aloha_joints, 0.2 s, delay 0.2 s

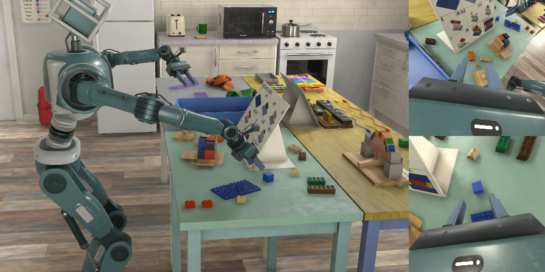R joints 87 52 -109 69 -80 28 -5, 659 -359 81, 62 21 -76, 31 -95 -1, 53. L joints 65 72 -58 95 -58 57 -49, 529 288 250, 42 -71 -56, -86 -51 0, 42. Torso joints 386. Base. Camera 82 -2049 797, 21 92 -32, 98 -22 1
[1.135, 1.256, -1.010, 1.649, -1.013, 0.997, -0.848, 0.39, 1.513, 0.907, -1.903, 1.200, -1.388, 0.495, -0.089, 0.49, 0.386, 0.000, 0.000, 0.000]

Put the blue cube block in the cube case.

[1.137, 1.254, -1.011, 1.651, -1.016, 0.997, -0.844, 0.39, 1.460, 0.868, -1.850, 1.113, -1.309, 0.509, -0.215, 0.43, 0.386, 0.000, 0.000, 0.000]
